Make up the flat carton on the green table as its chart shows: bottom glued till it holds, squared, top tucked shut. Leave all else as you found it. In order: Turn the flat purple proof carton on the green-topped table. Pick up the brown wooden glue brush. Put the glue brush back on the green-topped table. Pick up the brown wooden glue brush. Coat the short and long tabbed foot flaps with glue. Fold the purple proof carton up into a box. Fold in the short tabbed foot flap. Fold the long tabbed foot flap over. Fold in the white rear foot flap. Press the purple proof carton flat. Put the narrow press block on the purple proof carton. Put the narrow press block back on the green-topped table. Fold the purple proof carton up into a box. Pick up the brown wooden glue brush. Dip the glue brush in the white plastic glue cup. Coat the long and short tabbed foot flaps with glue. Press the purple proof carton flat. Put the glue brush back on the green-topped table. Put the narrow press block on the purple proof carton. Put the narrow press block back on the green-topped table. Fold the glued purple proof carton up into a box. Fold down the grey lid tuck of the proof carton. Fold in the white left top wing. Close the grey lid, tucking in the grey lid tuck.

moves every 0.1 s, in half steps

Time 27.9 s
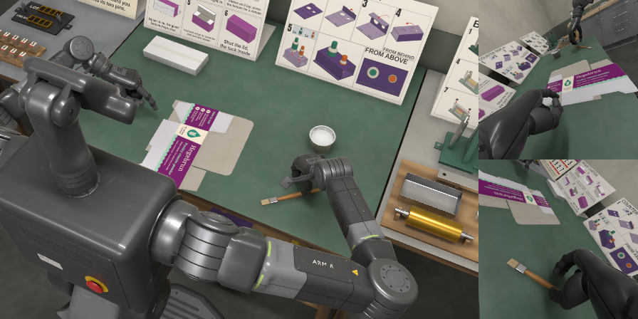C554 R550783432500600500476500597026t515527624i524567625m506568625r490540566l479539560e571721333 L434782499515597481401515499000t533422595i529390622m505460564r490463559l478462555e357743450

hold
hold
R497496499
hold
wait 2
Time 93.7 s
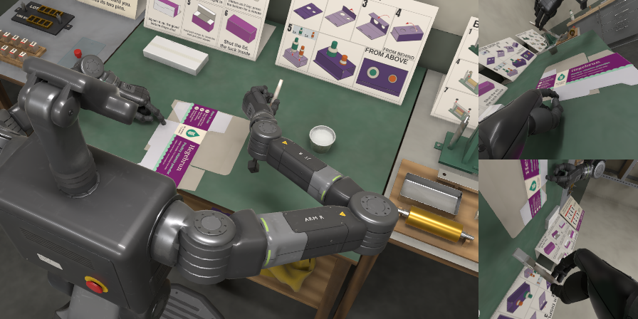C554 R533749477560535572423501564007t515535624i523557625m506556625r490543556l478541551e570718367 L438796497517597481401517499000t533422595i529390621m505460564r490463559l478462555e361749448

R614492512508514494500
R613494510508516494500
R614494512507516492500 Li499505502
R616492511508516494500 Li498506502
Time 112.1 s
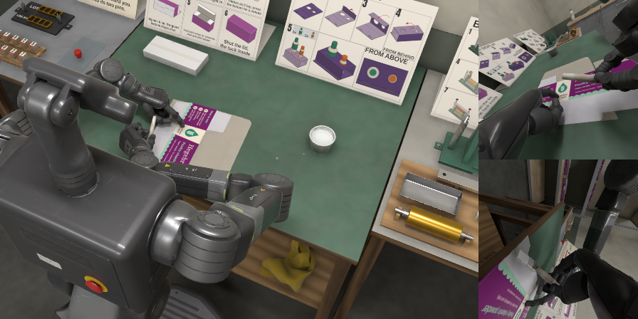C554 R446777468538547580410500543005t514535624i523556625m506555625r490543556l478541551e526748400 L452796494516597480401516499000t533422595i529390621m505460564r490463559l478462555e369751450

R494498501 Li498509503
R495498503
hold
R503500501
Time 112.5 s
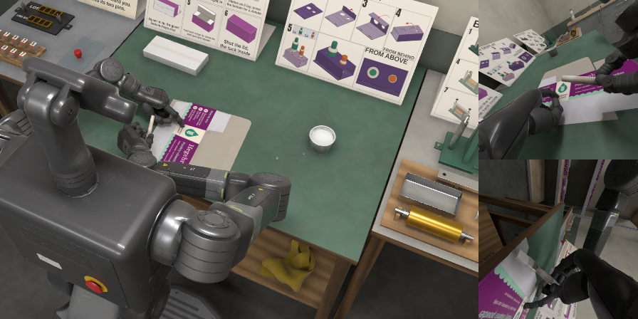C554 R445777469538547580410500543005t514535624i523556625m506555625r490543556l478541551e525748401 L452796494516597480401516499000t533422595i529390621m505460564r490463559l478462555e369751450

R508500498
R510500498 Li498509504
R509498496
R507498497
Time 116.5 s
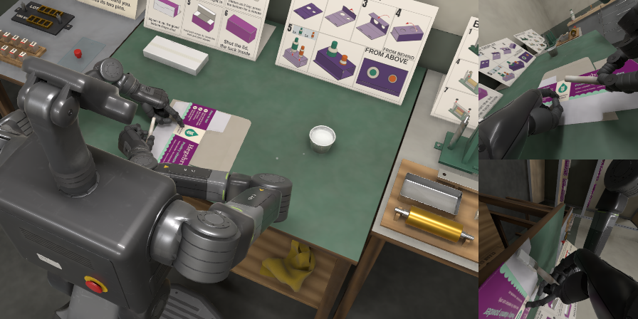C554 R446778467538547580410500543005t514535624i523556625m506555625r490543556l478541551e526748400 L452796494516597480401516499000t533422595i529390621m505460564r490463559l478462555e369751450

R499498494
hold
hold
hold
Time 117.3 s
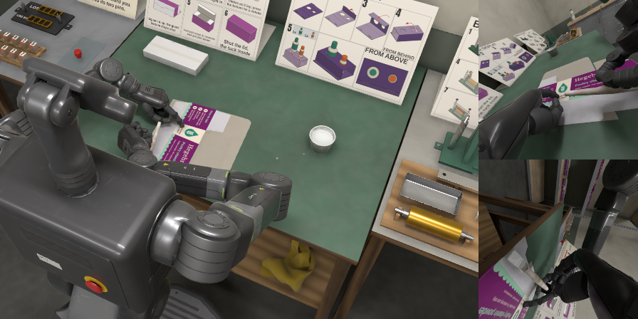C554 R446776470538547580410500543000t515541623i522551624m506554624r490543556l478541551e525747401 L452796494516597480401516498000t533422595i529390622m505460564r490463559l478462555e369751450

R504502536t501506498i500499500m500498499 Li498506502
R501506517t500506498i500499500m500498499
R500506500t499499501i501499501m500498501r500497511l501498509
Rt499499502i501498501
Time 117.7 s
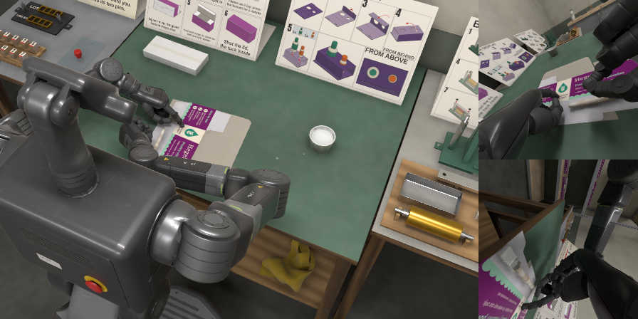C554 R446777473538547580410500543000t515541623i523552625m506552625r490540561l479540556e524747402 L452796494516597480401516499000t533422595i529390622m505460564r490463559l478462555e369751450

hold
Rt500503501l500500502
Rt500503499i500497499m500498499r501500500 L502498499500500500500
Rt501508497i499495498m500495498r500500497l500500498
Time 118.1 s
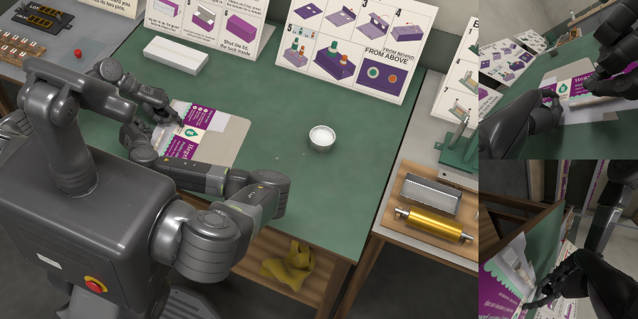C554 R446777473538547580410500543000t515541624i524551626m506551625r490540566l478539560e525747402 L452796494517597480402517498000t533422595i528392622m505460564r490463559l478462555e369751450

Rt501512495i498493497m500494497r500500497l501500497
Rt501511496i498494498r500500497
Rr500500497l501501497 Li499504501
R501488497498500501500t501509496i499496498m499496498l500500498
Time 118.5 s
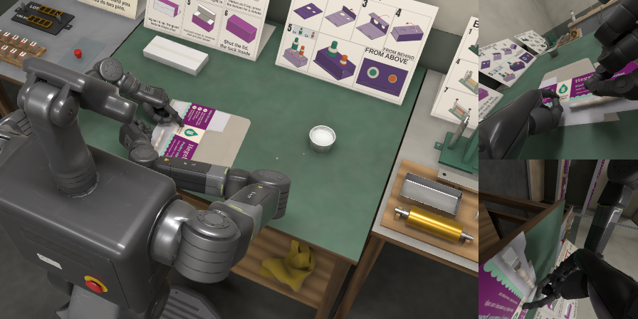C554 R446777473538547580410500543000t515542624i524550625m507550625r490540562l479540556e525747402 L452796494517596480402517498000t533422595i528392622m505460564r490463559l478462555e369751450

R506460495491500504500t500501498i500503500m500503499r500501500l501500500 Li499503500
R512440492484498508500t500489500i502512501m500513501r500500502l500499502 Li499502500
R518446491474498510500t500483501i501516501m500515501r500501503l500499504 L499500498
R521470488467498514500i500515500m500514501r500500502l500500503
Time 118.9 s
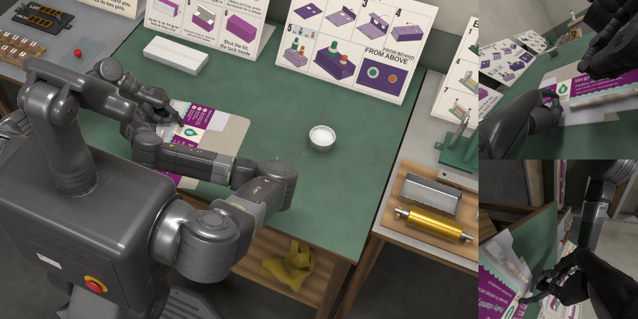C554 R448769471534559573409501542017t515531624i525563626m506563625r490540564l479539558e528742404 L452796494517597480401517498000t533422595i528392622m505460564r490463559l478462555e369751450

R523482487463498515500i499508499r500500502l500500502
R522484485463498515500m500504500r500500502
R523486487463498515500e531460505
R523486487463498515500
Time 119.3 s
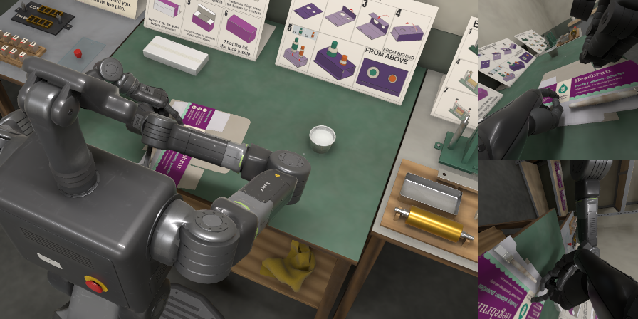C554 R452768469526578557408501540028t515526624i524568625m506568625r490540566l479539560e534735405 L452796494517597480401517499000t533422595i528392621m505460564r490463559l478462555e369751450

R523486489464498517500 Li499502501
R523486487463498515500
R523486487463498515500 Li499502501
R523488487463498515500 Li499501501
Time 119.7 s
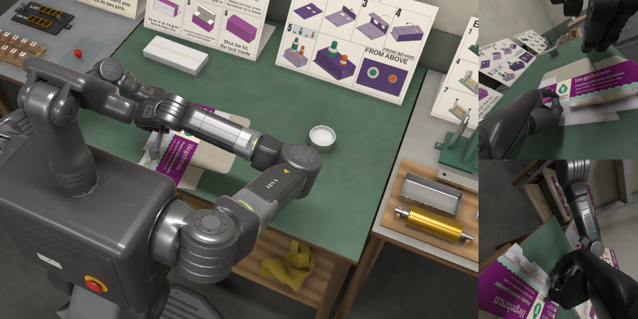C554 R456766466517591537408502538028t515525624i524568625m506568625r490540566l479539560e539729405 L452796494517597480401517499000t533422595i528391622m505460564r490463559l478462555e369751450

R523490489464498517500
R521488488467498515500 Li499500500
R514492491478498510500
hold
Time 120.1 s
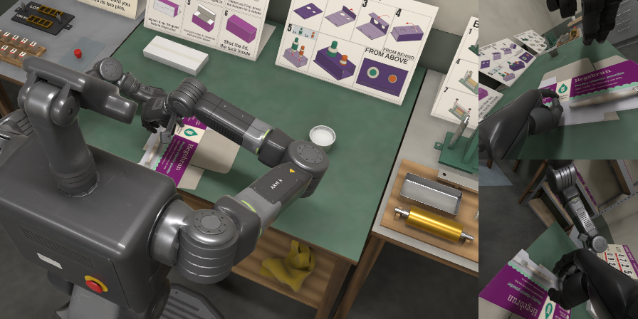C554 R458765464508598520407500537028t515525624i524568625m506568625r490540566l479539560e542726404 L452796494517597480401517499000t533422595i528391621m505460564r490463559l478462555e369751449

hold
hold
hold
hold
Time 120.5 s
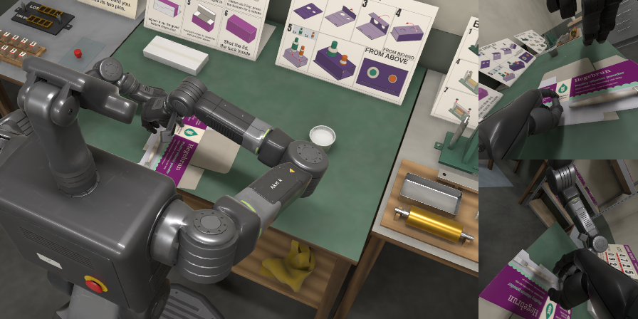C554 R458765464508598520407501537028t515525624i524568625m506568625r490540566l479539560e542726404 L452796494517597480401517499000t533422595i528391621m505460564r490463559l478462555e369751449

hold
R500498496 Li500500501
hold
hold
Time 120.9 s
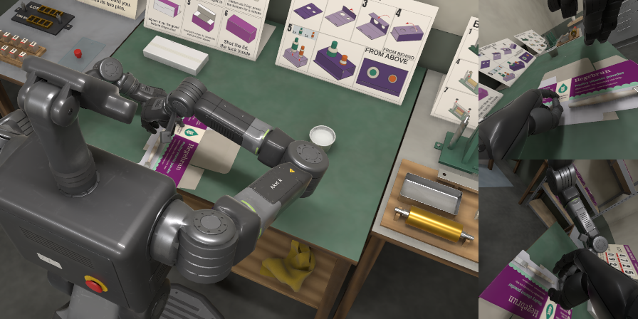C554 R458765463508598520407501537028t515525624i524568625m506568625r490540566l479539560e542726404 L452796495517597480401517499000t533422595i529390622m505460564r490463559l478462555e369751449

Li500501500
Li500502500
hold
Li500500499
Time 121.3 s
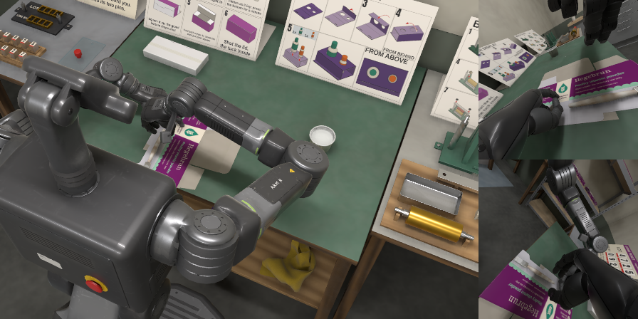C554 R458765463508598520407501537028t515525624i524568625m506568625r490540566l479539560e542726404 L452796495517597480401517498000t533422595i529390622m505460564r490463559l478462555e369751450

Ri500501500
Rt500494501i500508502m500503501r500499502
Rt499482502i499521503m499514502r500497515l501498508 Li499501501
Rt500471501i498527501m499526502r498515543l500504531 Li499500501
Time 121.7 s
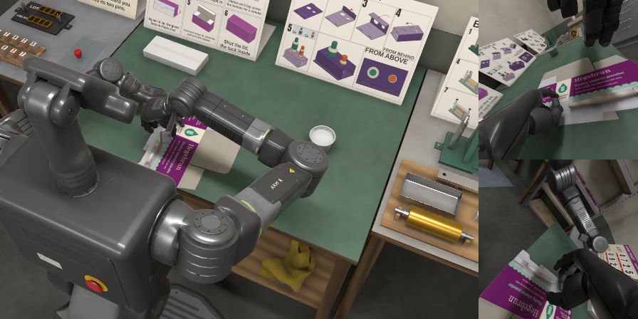C554 R458765463508598520407501537052t515514626i524583628m506577627r490537577l479537565e542726404 L452796494517597480401517498000t533422595i529390621m505460564r490463559l478462555e369751449

Rt500470498i497525498m498530500r496551552l496531547 Li499501501
Rt501480496i498517496m498522498r497565536l492562534
Rm499513497r500544512l491557511
Rr501519499l498531495 Li500501500
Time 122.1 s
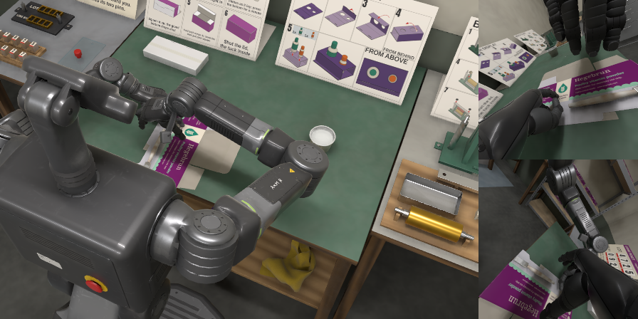C554 R458765463508598520407501537096t516489623i521605624m504605625r487599623l471597606e542726404 L452796494517597480401517499000t533422595i528390621m505460564r490463559l478462555e369751449

Rr500509498l501511495
R497504499498498501500t499507501i500493501m500496500r500501499l501496502
R483534506488494503500t499513501i500487501m500490500r500493499l500490504
R466566512477490508500t500517501i500485501m500487500r500489500l500491504
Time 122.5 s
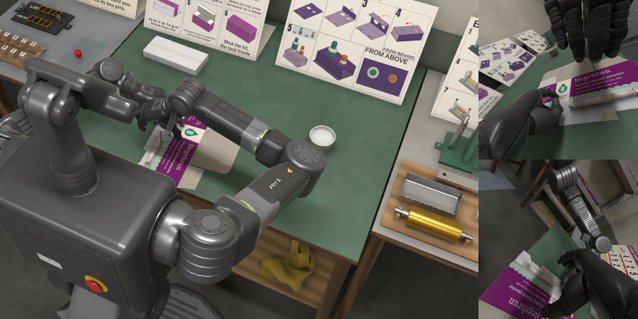C554 R456768464507599515406501535084t515498624i521595625m504599625r488598622l472593608e540727405 L452796494517597480401517498000t533422595i529390621m505460564r490463559l478462555e369751449

R455588517470486512500t500514500i500487500m500487500r500489500l501491502
R457584516472486511500t500514500i500488500m500487500r500488500l500489501 Li500501501
R473552508484492508500t500514500i500488500m500488500r500488500l500487500
Rt500513500i500488500m500488500r500488500l500489500
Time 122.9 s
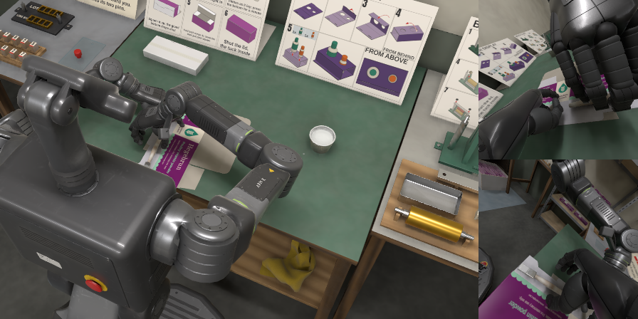C554 R449782466500600500404500528050t515516624i521579625m504583625r488583622l472579609e529734409 L452796495517597480401517499000t533422595i529390621m505460564r490463559l478462555e369751450

Rt500510500i500488500m500488500r500488500l500490500
R503496496500500500500t500507500i500495500m500488500r500488500l500495500
Rt500501500i500495500m500496500r500495500l500497500
Rt500502500m500496500r500496500
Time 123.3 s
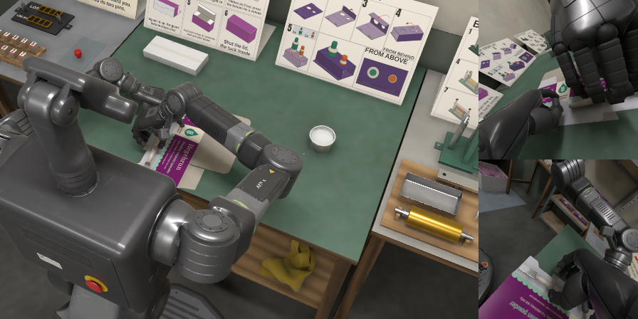C554 R449782466500600500404500528033t515523624i521570625m504572625r488571622l472572609e529734409 L452796494517597480401517498000t533422595i529390622m505460564r490463559l478462555e369751449

Rt500501500m499500500r500498500
Rt501506499i500497499m500498500
Rt500499500i500499500m500501500
Rt500504500i500498500m500499500 Li500500499
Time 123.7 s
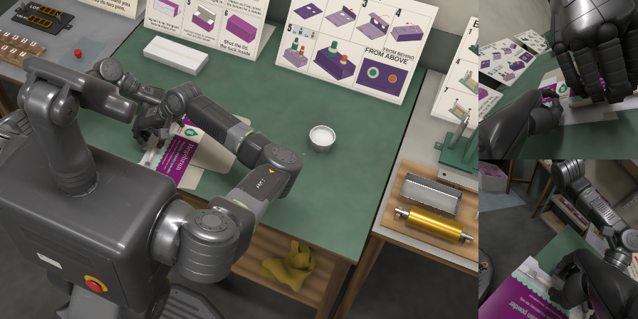C554 R449782466500600500404500528028t515526624i521567625m504571625r488569622l472571609e529734409 L452796494517597480401517498000t533422595i529390622m505460564r490463559l478462555e369751449

Rt500499500i500501500m500498500
Rt500504500i500499500m500499500
Rt500498500i500502500m500499500 Li499501501
Li499502501
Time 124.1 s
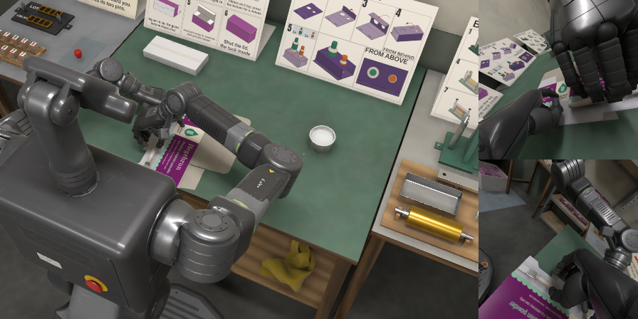C554 R449782466500600500404500528026t515527624i521567625m504569625r488569622l472571609e529734409 L452796494517597480401517498000t533422595i529389621m505460564r490463559l478462555e369751449

hold
hold
R502506499
R502520499
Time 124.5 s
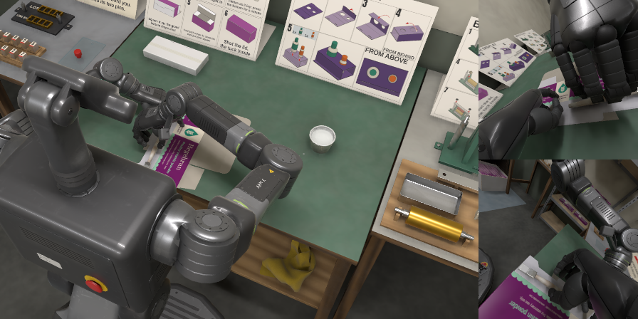C554 R449783466500600500404500528029t515525624i521569625m504569625r488569622l472571609e529734409 L452796494517597480401517499000t533422595i529390621m505460564r490463559l478462555e369751449

R499532498
R499534498
R501528497e496508497
R501520497
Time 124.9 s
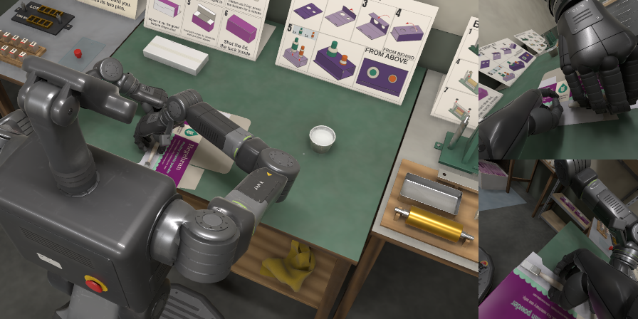C554 R449789466500600500404500528029t515525624i521569625m504569625r488569622l472571609e528737408 L452796494517597480401517499000t533422595i529390621m505460564r490463559l478462555e369751449

R501514497 Li500502501
R501510497
R501508497
hold
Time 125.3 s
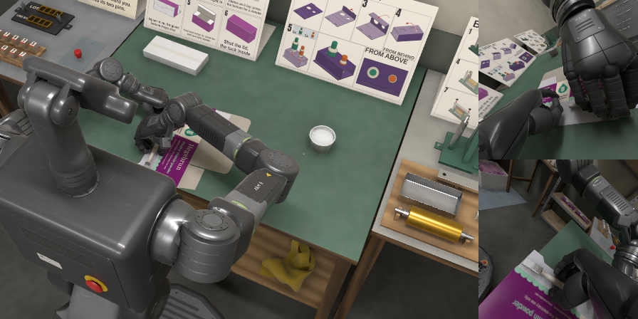C554 R449791466500600500404500528029t515525624i521569625m504569625r488569622l472571609e527738408 L452796494517597480401517498000t533422595i529390621m505460564r490463559l478462555e369751450

hold
Rt500502500i500497500m500497500r500496500l500497500
Rt500504500i500496500m500496500r500495500l500495500
Ri500496500m500496500r500495500l500495500
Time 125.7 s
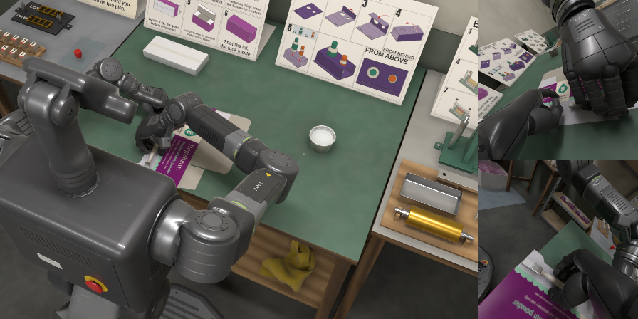C554 R449791466500600500404500528025t515526624i521565625m504566625r488565622l472567609e527737408 L452796494517597480401517498000t533422595i529390621m505460564r490463559l478462555e369751450

Ri500496500m500496500r500495500l500495500
Rt500505500i500496500m500496500r500495500l500495500
Ri500496500m500496500r500494500l500495500
Rt500506500i500495500m500496500r500494500l500495500
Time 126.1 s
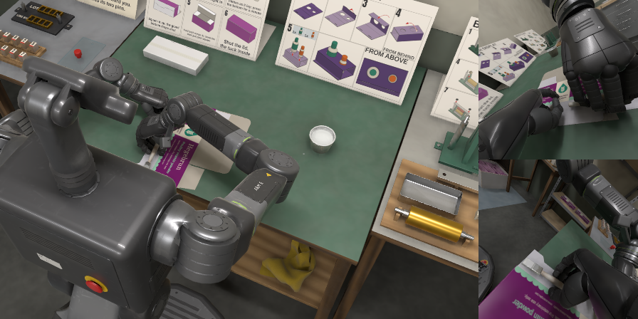C554 R449791466501600500404501528019t515527625i521561625m504561625r488559622l472561609e527737408 L452796494517597480401517498000t533422595i529390621m505460564r490463559l478462555e369751450

Rt500507500i500495500m500496500r500494500l500495500
Rt500508499i500495500m500495500r500494500l500494500
Rt499509499i500495500m500495500r500495500l501494500
Rt500509499i500495500m500495500
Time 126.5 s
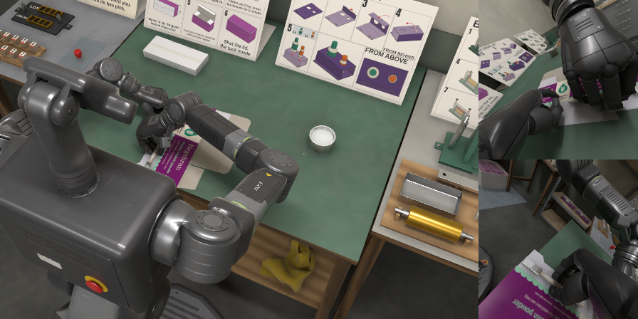C554 R449791466501600500404501528011t515530625i521556626m504555625r488552622l472554609e527737408 L452796494517597480401517498000t533422595i529390621m505460564r490463559l478462555e369751450

Rt500503499i500500499m500495500
Rt500509497i500497498m500499499r500498499l500498500 Li500501501
Rt501518494i499493497m500498498r500497499
Rt502526491i499489496m500497497r500497499
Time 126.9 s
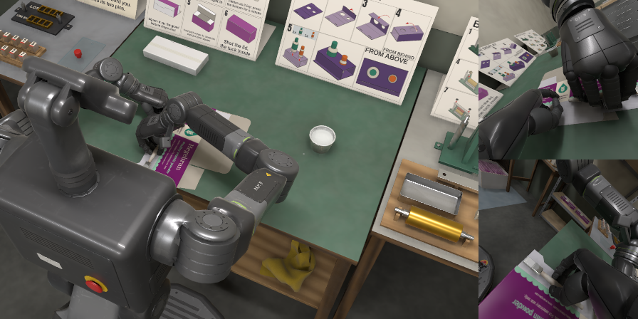C554 R449791466501600500404501528009t516531624i521555625m504554625r487550622l472552609e527737408 L452796495517597480401517498000t533422595i529390622m505460564r490463559l478462555e369751450

Ri499488496m500495498 Li499501500
Ri499487495r501497499
Rm501495498r501496498
Rt501523492
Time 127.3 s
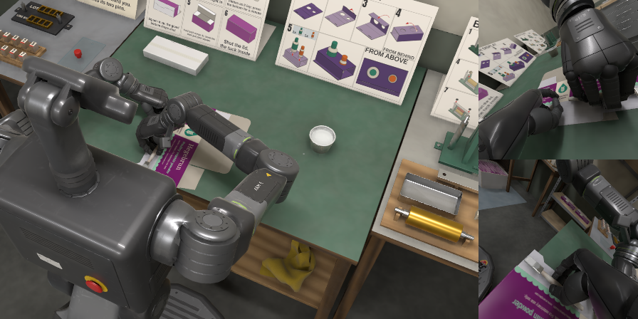C554 R449791466500600500404500528008t516532624i520555626m504554625r488550622l472552609e527737408 L452796494517597480401517498000t533422595i529390621m505460564r490463559l478462555e369751450

hold
hold
R501496497
R501492497
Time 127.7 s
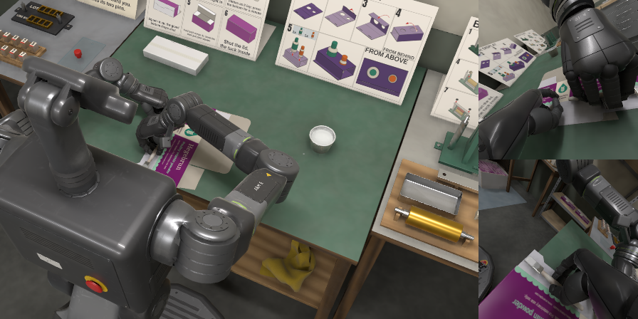C554 R449791466500600500404500528007t516532624i520556626m504554625r487549621l472552609e527737408 L452796494517597480401517498000t533422595i529390621m505460564r490463559l478462555e369751450

R501486497
R501482497503500501500 Li500502501
R497476495514500496500
R495474494525500492500
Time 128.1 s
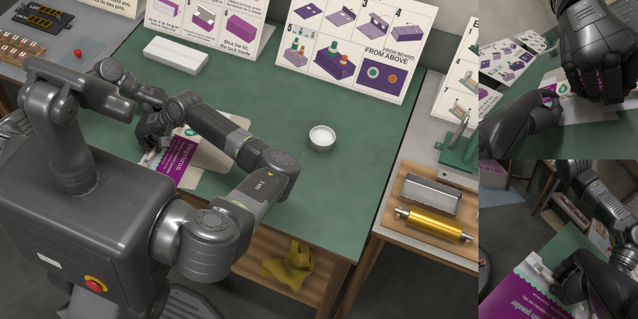C554 R449788466502600505404500528007t516532624i520556626m504554625r487549621l472552609e529736408 L452796495517597480401517499000t533422595i529390622m505460564r490463559l478462555e369751450

R491472491535500490500
R490474489535500490500t500522492m500495497r500498499
R491474486535500490500
R491476486535500490500
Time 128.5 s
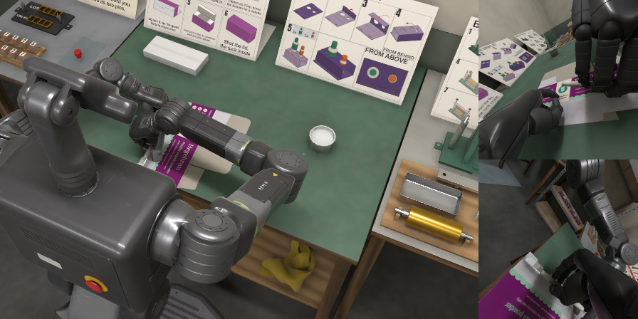C554 R447783466508596527404500528007t516532624i520556626m504554625r487550621l472552609e532735406 L452796494517597480401517498000t533422595i529390622m505460564r490463559l478462555e369751449

R490476485537500489500
R489478485535500490500
R488478484535500490500
R490480483535498490500
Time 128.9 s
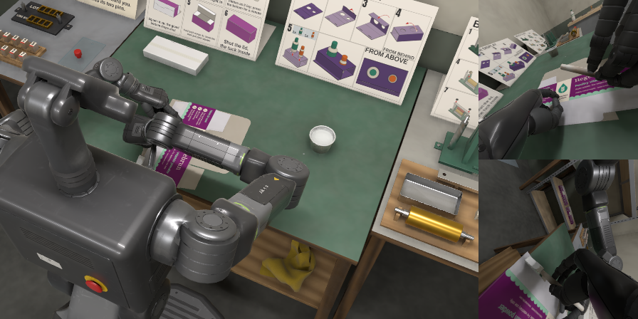C554 R445778464514586549404500528007t516532624i520556626m504554625r487550621l472552609e533738404 L452796494517597480401517498000t533422595i529390622m505460564r490463559l478462555e369751450

R489482481537498489500
R491484482535500490500
R493488486523500493500
hold
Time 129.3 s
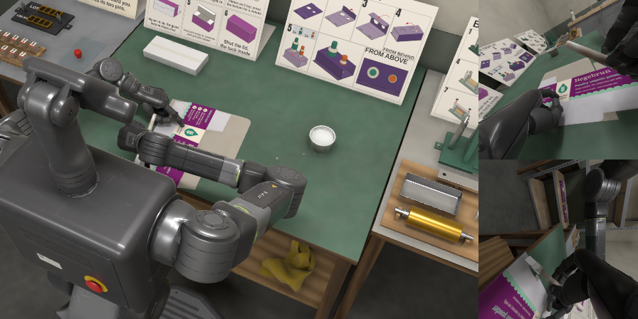C554 R444775462519574564404500528007t516532624i520556626m504554625r487550621l472552609e532743401 L452796494517597480401517498000t533422595i529390622m505460564r490463559l478462555e369751450

Rt499522492i500486494r501497499
Li500501500
R500498500
R505502496
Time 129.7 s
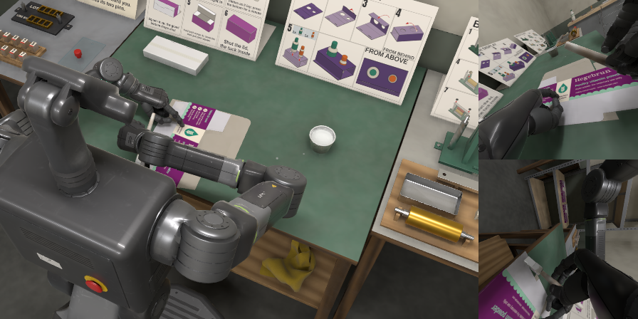C554 R444775462519574564404500527007t516532624i522555625m504554625r487550622l472552609e532743401 L452796494517597480401517498000t533422595i529390621m505460564r490463559l478462555e369751450

R513510490 Li499501500
R515516486
R511514490
R505510496e503502496
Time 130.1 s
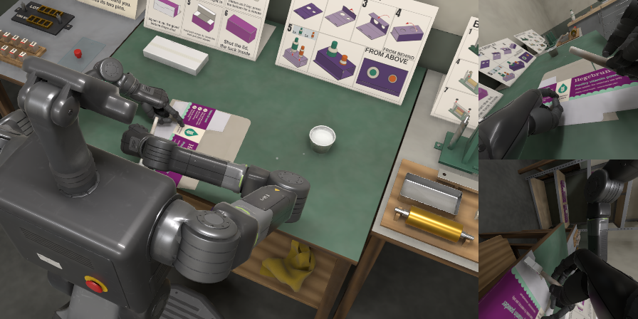C554 R446778460518574564404500527007t516532625i522555625m504554625r487550622l472552609e534744399 L452796494517597480401517499000t533422595i528390621m505460564r490463559l478462555e369751450

R501508497 Li500502501
R502506499
R501502502
R504500503
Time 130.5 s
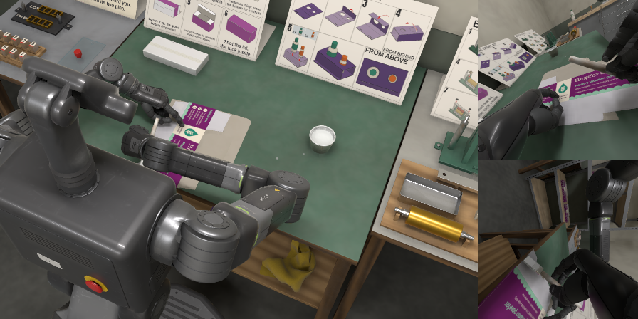C554 R446779461519574564404500527007t515532624i522555625m504554625r487550622l472552609e534744398 L452796494517597480401517498000t533422595i529390621m505460564r490463559l478462555e369751450

R503498505
R503498505
R503498505
R504498503
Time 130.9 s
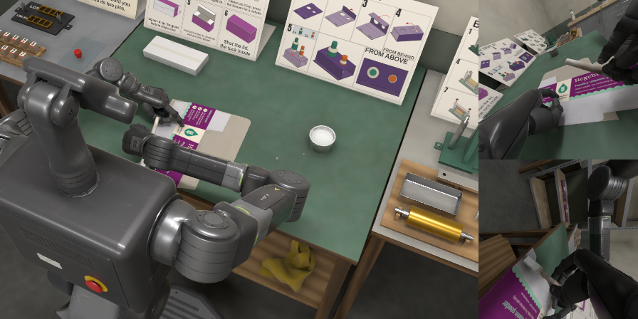C554 R446780462519574564404500527007t515532624i522555625m504554625r487550622l472552609e534744399 L452796494517597480401517498000t533422595i529390621m505460564r490463559l478462555e369751450

R504498505
hold
hold
hold
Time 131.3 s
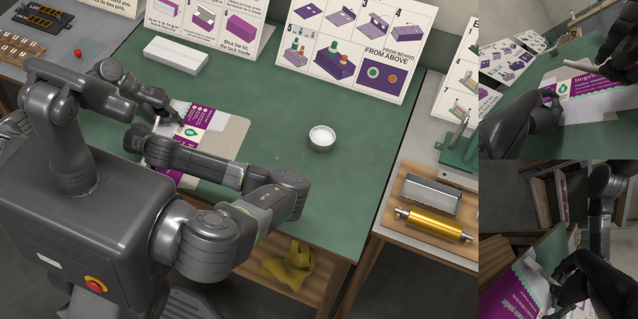C554 R447780463519574564404500527007t515532624i522555625m504554625r487550622l472552609e534743399 L452796494517597480401517498000t533422595i529390621m505460564r490463559l478462555e369751450

R503498501
R502498504
R503500505
R503500505
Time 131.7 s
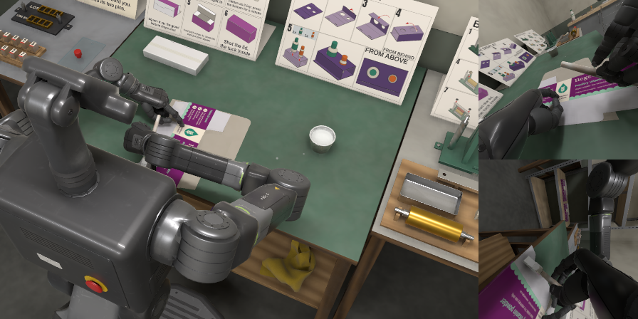C554 R447780464519574564404500527007t515532624i522555625m504554625r487549622l472552609e534743399 L452796494517597480401517498000t533422595i529390621m505460564r490463559l478462555e369751450

R504498505
R504498505
R504498505
hold
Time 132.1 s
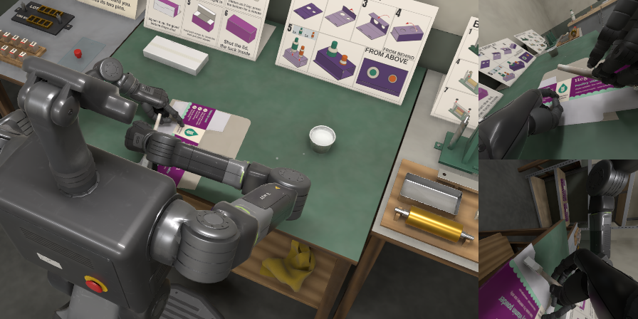C554 R448780465519574564404500527007t515532624i522555625m504554625r488549621l472552609e534743399 L452796494517597480401517498000t533422595i529390621m505460564r490463559l478462555e369751450

R501498502
hold
Li499501501
hold
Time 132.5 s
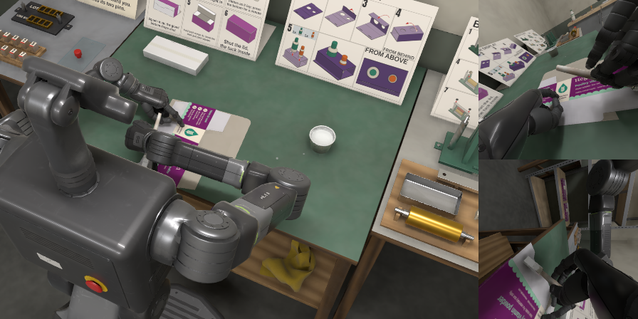C554 R448780466519574564404500527007t515532624i522555625m504554625r488549621l472552609e534743400 L452796494517597480401517498000t533422595i529390621m505460564r490463559l478462555e369751450

hold
hold
R501490497t501522493r501496498
R498484496
